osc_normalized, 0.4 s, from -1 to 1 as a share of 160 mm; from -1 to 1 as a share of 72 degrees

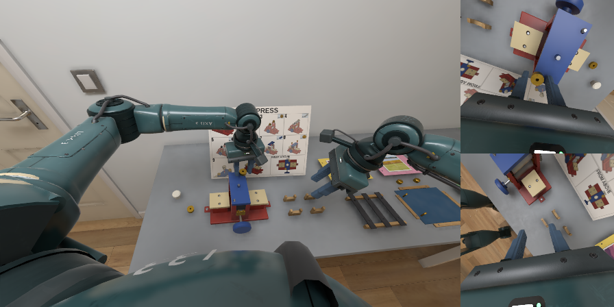R 439 -111 213, 1 35 -94, 100 0 1, 46. L 474 106 154, 0 -1 -100, -52 86 0, 35. Base. Camera 107 27 597, 68 23 -70, 32 -95 0

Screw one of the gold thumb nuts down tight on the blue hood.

[0.000, 0.000, 0.000, 0.000, 0.000, 0.000, 0.16, 0.002, 0.002, 0.000, 0.002, 0.000, 0.676, 0.37, 0.000, 0.000, 0.000]
